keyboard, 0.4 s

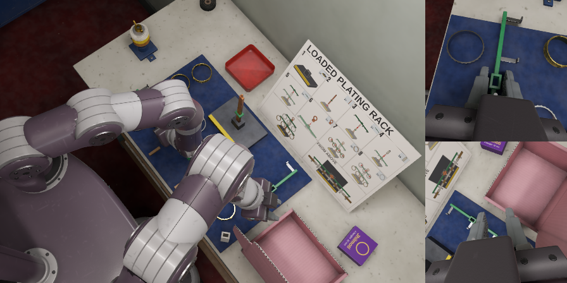R 162 1193 242, 51 86 -7, -17 2 -99, 31. L -146 1352 545, -41 72 56, 80 0 59, 26. Base. Camera 1387, 1 94 34, 100 -1 0

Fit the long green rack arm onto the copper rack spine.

L> r7 x26
